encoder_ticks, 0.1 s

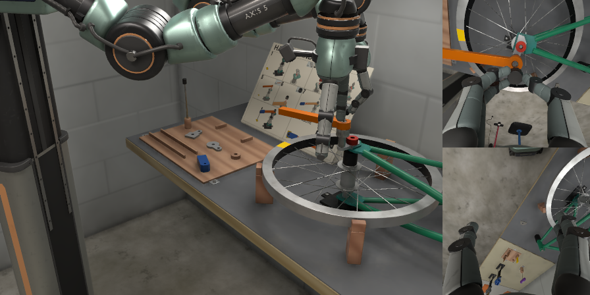R joints 47 -13 68 -9 -115 -85, 619 -137 1159, 0 0 -100, 0 100 0, 126, tips 0 -75 146, 12 74 147, -12 74 147. L joints 42 -7 64 -6 -105 163, 620 181 1081, 0 1 -100, 94 -35 0, 18, tips 0 18 145, 12 -17 146, -12 -18 146. Torso joints 930. Base. Camera 681 -831 1461, -30 85 -44, 95 32 -2
2581,1906,2823,1940,736,1083,126,0,-75,146,12,74,147,-12,74,147,2523,1969,2772,1981,851,3898,18,0,18,145,12,-17,146,-12,-18,146,930,0,0,2048

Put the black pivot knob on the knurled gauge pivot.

2580,1906,2824,1940,736,1083,126,0,-75,146,12,74,147,-12,74,147,2516,1967,2777,1954,862,3913,4,0,9,142,12,-9,143,-12,-11,144,930,0,0,2048
